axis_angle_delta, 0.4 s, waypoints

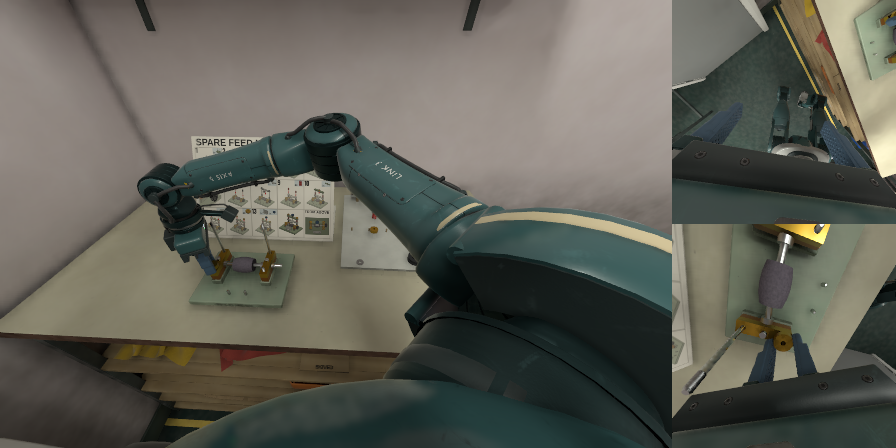R 542 -66 921, -1 1 -100, -96 27 1, 25. L 305 177 1165, 0 0 -100, 0 -100 0, 110. Base. Head -42 40. Camera 92 -57 1328, 57 -51 -64, -67 -74 0

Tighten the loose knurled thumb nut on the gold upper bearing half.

right position: -0.3 -0.1 -0.1; rotation: 0.01 0.00 1.00 47.4; gripper: 4.0
left position: 0.0 0.0 0.0
base: 0.0 0.0 0.0
head: 0.1 0.0
